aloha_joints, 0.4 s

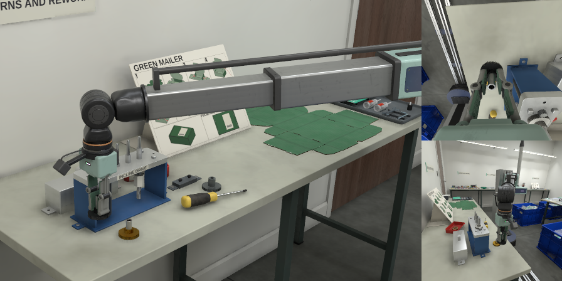R joints 33 85 261 261 0 -85 147, 871 -530 883, 0 0 -100, 0 -100 0, 19. Torso joints 704. Camera 1678 520 1581, -69 -62 -38, -68 73 5
[0.574, 1.485, 0.261, 0.261, 0.005, -1.486, 2.569, 0.20, 0.704]

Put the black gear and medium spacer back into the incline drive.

[0.633, 1.597, 0.250, 0.250, 0.005, -1.599, 2.511, 0.17, 0.704]
